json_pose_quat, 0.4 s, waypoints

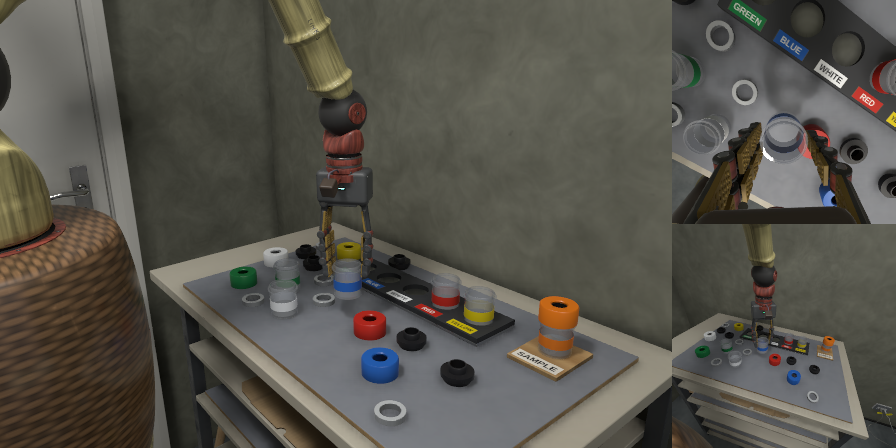R 579 -19 971, 0 -1 -100, 56 -83 0, 55. Base. Camera -14 -751 1360, 58 75 -31, 78 -62 -3
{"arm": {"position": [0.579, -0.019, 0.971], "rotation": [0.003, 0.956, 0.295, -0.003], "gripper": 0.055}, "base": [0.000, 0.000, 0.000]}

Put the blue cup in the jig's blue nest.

{"arm": {"position": [0.697, 0.022, 0.971], "rotation": [0.002, 0.955, 0.295, 0.003], "gripper": 0.052}}
